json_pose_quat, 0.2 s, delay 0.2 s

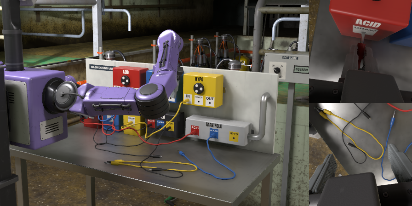R 398 -397 275, 8 20 -98, 94 -35 0, 94. L 626 178 77, 57 -1 -82, -1 -100 0, 13. Base. Camera -1008 -1205 610, 84 50 -22, 51 -86 0
{"right": {"position": [0.398, -0.397, 0.275], "rotation": [0.059, -0.816, -0.568, -0.088], "gripper": 0.094}, "left": {"position": [0.626, 0.178, 0.077], "rotation": [0.003, 0.954, -0.004, 0.299], "gripper": 0.013}, "base": [0.000, 0.000, 0.000]}

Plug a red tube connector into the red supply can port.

{"left": {"position": [0.647, 0.177, 0.077], "rotation": [0.002, 0.954, -0.005, 0.300], "gripper": 0.000}}
